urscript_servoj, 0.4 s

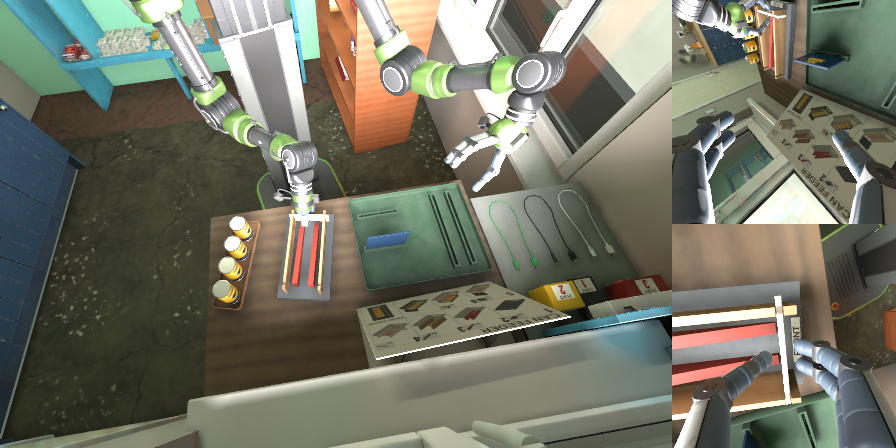R joints -28 3 100 -28 -81 -129, 485 -54 880, -7 3 -100, -91 42 8, 24, tips 0 -21 146, 12 20 147, -12 20 147. L joints 23 38 84 22 -106 -110, 674 312 1140, 19 -80 -56, 34 59 -73, 109, tips 0 64 146, 12 -62 147, -12 -62 147. Torso joints 697. Base. Camera 956 -114 1734, -42 14 -90, 38 92 -4
servoj([-0.4875, 0.0580, 1.7471, -0.4845, -1.4141, -2.2430]) # right
rq_move(207) # right
set_thumb([0.000, -0.021, 0.146]) # right
set_index([0.012, 0.020, 0.147]) # right
set_middle([-0.012, 0.020, 0.147]) # right
servoj([0.4094, 0.6669, 1.4695, 0.3836, -1.8523, -1.9190]) # left
rq_move(35) # left
set_thumb([0.000, 0.064, 0.146]) # left
set_index([0.012, -0.062, 0.147]) # left
set_middle([-0.012, -0.062, 0.147]) # left
set_torso([0.697])
set_base([0.000, 0.000, 0.0000])

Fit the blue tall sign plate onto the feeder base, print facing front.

servoj([-0.5092, 0.1939, 1.7416, -0.4487, -1.5002, -2.2977]) # right
rq_move(188) # right
set_thumb([0.000, -0.025, 0.145]) # right
set_index([0.012, 0.024, 0.147]) # right
set_middle([-0.012, 0.025, 0.147]) # right
servoj([0.4096, 0.6678, 1.4660, 0.3839, -1.8507, -1.9197]) # left
rq_move(34) # left
set_index([0.012, -0.063, 0.147]) # left
set_base([0.000, 0.000, -0.0002])
